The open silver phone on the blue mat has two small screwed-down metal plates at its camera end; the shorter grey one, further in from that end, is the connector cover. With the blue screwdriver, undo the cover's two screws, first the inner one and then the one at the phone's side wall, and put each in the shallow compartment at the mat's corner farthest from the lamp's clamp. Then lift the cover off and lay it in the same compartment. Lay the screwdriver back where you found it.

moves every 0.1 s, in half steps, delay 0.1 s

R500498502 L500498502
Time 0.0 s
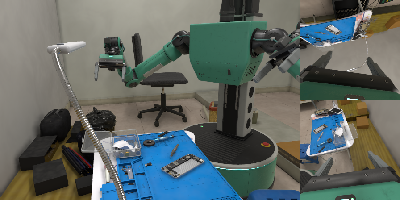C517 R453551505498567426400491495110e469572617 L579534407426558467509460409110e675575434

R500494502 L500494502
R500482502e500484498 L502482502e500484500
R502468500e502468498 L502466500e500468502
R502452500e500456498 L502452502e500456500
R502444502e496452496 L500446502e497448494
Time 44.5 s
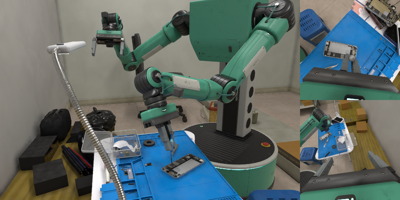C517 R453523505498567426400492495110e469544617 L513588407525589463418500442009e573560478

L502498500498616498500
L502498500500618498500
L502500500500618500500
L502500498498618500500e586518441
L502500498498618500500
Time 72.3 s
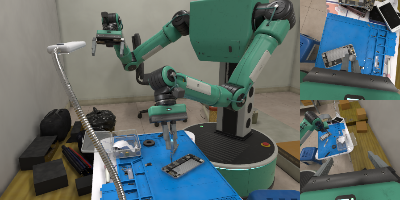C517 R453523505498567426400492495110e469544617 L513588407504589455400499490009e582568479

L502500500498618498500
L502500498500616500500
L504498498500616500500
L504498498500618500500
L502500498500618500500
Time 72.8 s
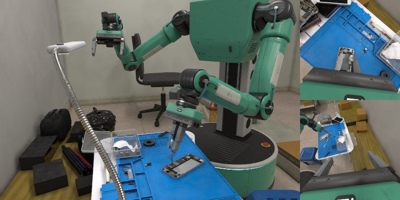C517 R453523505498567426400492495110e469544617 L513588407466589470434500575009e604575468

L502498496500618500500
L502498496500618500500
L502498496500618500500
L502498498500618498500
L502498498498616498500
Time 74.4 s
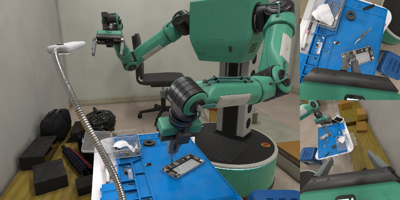C517 R453523505498567426400492495110e469544617 L514589407488589543597500526009e597545435

L502506502
L502508502
hold
hold
L504508502500486500500
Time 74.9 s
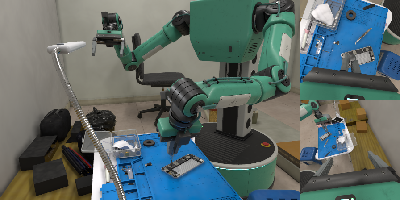C517 R453523505498567426400491495110e469544617 L514590407488589543597500526009e597545435

L504508502500470500500
L504508502500452500500
L504508502500438500500e539554526
L504508502502426500500
L504508502502420500500
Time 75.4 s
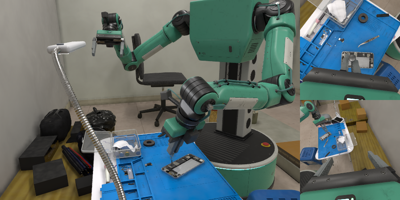C517 R453523505498567426400492495110e469544617 L514590407472589536580501560009e603553437

L504508502502420500500
L504508502502428500500
L502508502502442500500
L502508502502458498500
L502508502502478498500
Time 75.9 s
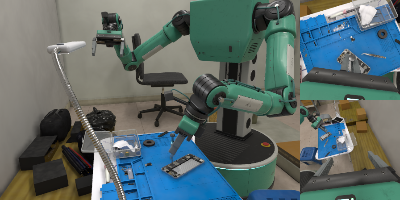C517 R453523505498567426400492495110e469544617 L514590407456589514532501595009e613565447

hold
L502508502502498500500
hold
hold
L502508502500488498500
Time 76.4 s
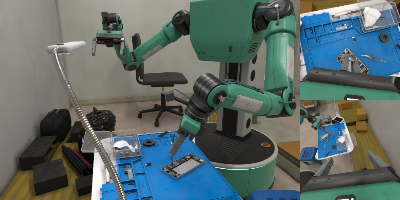C517 R453523505498567426400492495110e469544617 L514590407455589511526500597009e613567448

L500508502500476498500
L500508502502460498500
L502508502502448500500
L502508502502438500500
L502508502502434500500e483528552
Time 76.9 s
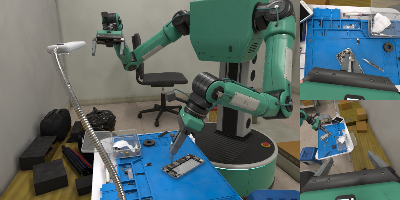C517 R453523505498567426400492495110e469544617 L513590407454589497495501600009e614570453

L502508502502434500500
L502508502502440500500
L502508502502452500500
L502508502502464500500
L502508500502480500500
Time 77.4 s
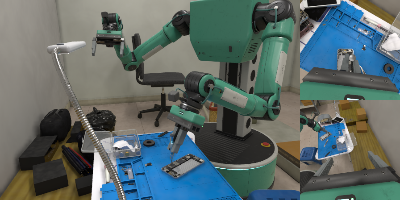C517 R453523505498567426400492495110e469544617 L513590407461589475447500585009e609575464

hold
hold
L502508500502488498500
L502508500502474498500
L502508500502460500500
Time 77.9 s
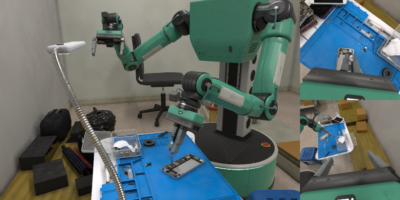C517 R453523505498567426400492495110e469544617 L513590407464589472438500579009e607576466

L502508500502448500500
L502508502502438500500
L502508502502434500500
L502508502502434502500
L502508502504440502500
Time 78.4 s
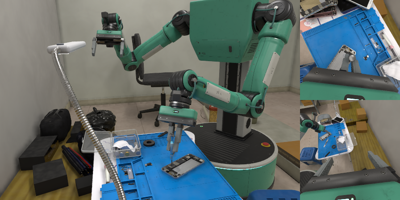C517 R453523505498567426400492495110e469544617 L513590407482589458408500540009e598575473

L502508504504452500500
L502508502502466500500
L504508502502480500500
hold
hold
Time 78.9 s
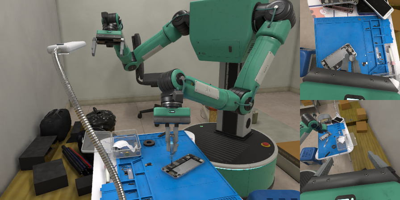C517 R453523505498567426400492495110e469544617 L513590407496589455400500509009e590572478

L502494498
L502486498502504500500
L502482498500524500500
L502488498498548500500
L502494498498576500500
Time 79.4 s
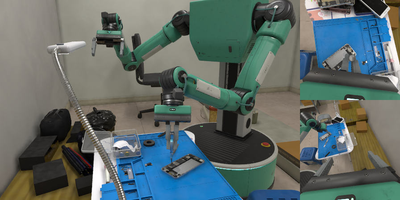C517 R453523505498567426400492495110e469544617 L513588407491589456402500520009e590572477

L502498500500598500500e571514448
L502498500500608500500
L502500500500610500500
L502498500498610500500
L502498500498610500500
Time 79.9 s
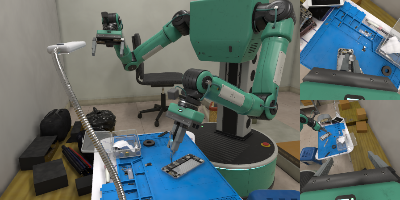C517 R453523505498567426400492495110e469544617 L513588407460589479453500588009e607575464

L502498500500610500500
L502498500500612500500
L502498500500612500500e479440434
L502498500500610500500
L500498502498610500500
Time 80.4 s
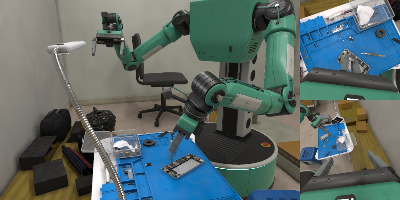C517 R453523505498567426400492495110e469544617 L513588407460589522548500588009e611564446

L502498500498606500500
L504498498498590500500
L502498498498568500500
L502498500498538500500
L502498502
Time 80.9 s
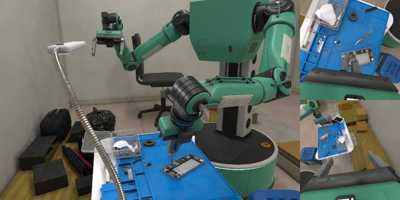C517 R453523505498567426400492495110e469544617 L513589407487589544596500528009e598546435

hold
hold
L500502500
L500504500
L502504500
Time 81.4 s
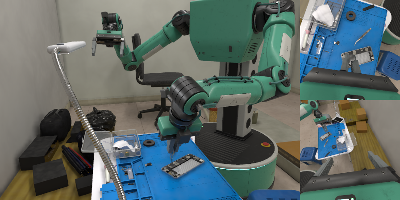C517 R453523505498567426400492495110e469544617 L514589407488589543596500526009e597545435

L502504500
L502504500
L502504502
L502504502
hold
hold
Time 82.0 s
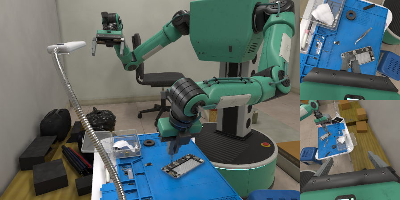C517 R453523505498567426400492495110e469544617 L514590407488589543596500526009e597545435

L502504502500486500500
L502504502500470500500
L502504502500452500500
L502504502502438500500
L502504502502424500500
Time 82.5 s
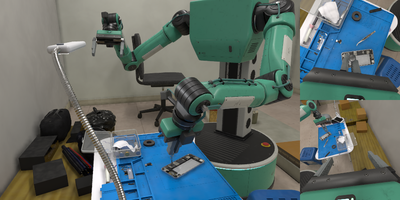C517 R453523505498567426400492495110e469544617 L513590407480589540590501544009e601550436

L502504502502418500500
L502504502502416500500e535558545
L502504502502416500500
L500504502502414500500
L500504502502416500500
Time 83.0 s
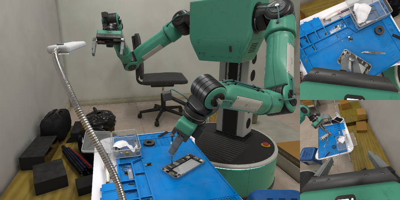C517 R453523505498567426400492495110e469544617 L513590407459589518540500592009e611564446

L500504502502420502500
L502504500502428502500
L502504500502442500500
L502504502500458500500
L500502502500476500500
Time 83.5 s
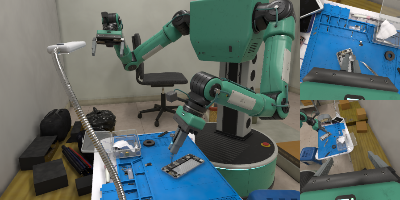C517 R453523505498567426400492495110e469544617 L513590407456589489475500597009e612572457

hold
hold
hold
L502502502500490500500
L502502502502478500500
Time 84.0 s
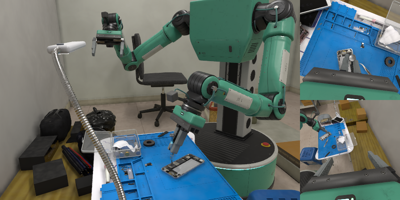C517 R453523505498567426400492495110e469544617 L513590407457589484465500594009e612573459

L500502502502466500500
L500502500502456500500
L502502500500448500500e468508540
L502502502500442500500
L500502502502440500500
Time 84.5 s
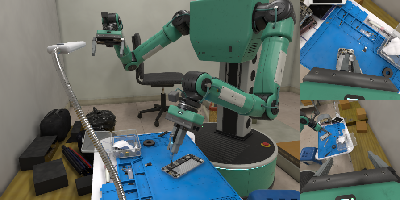C517 R453523505498567426400492495110e469544617 L513590407464589472438500578009e607575465

L500502502502440500500
L502502500502444500500
L502502502500448502500
L502502500500458502500
L502502502500470500500
